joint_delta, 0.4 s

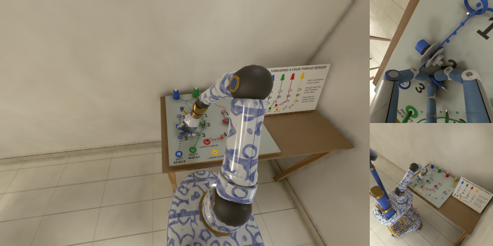R joints 16 35 20 112 17 39 67, 479 89 783, -5 37 -93, 14 -92 -38, 14, tips 0 -15 132, 13 8 132, -13 8 132. Torso joints 438. Base. Head -6 51. Camera 15 143 1456, 62 -7 -78, -11 -99 0

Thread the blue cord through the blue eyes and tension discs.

R500501500500500499499507t500498500i503502501m496503502 B500500500 E501500
